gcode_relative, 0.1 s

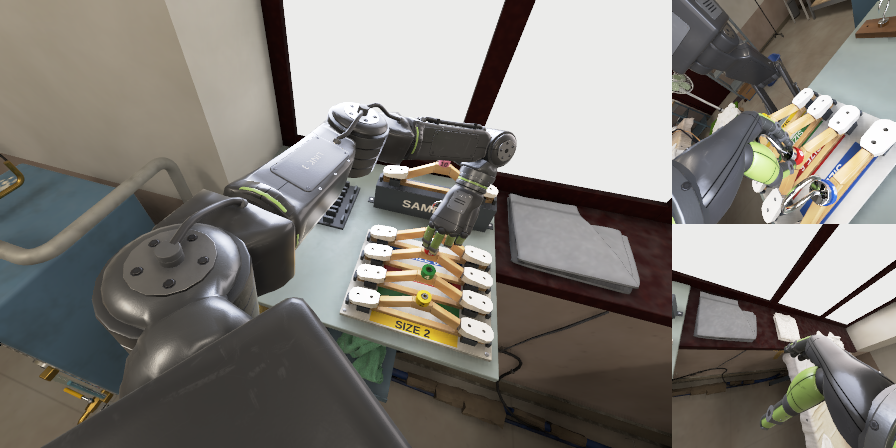R 579 -113 400, 0 0 -100, 100 0 0, 96, tips 15 -12 123, 21 106 124, 4 106 125, -13 107 122, -28 104 102. L 489 269 125, 0 -1 -100, 96 28 0, 16, tips 15 -30 124, 24 -63 126, 6 -60 125, -10 -42 56, -22 -42 51. Base. Head 54 48. Camera 72 65 640, 39 54 -74, 81 -59 0

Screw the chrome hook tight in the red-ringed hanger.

T2 G91 G1 X-0.3 Y-0.4 Z0.1 A-0.1 B0.1 C-10.5 S0.8
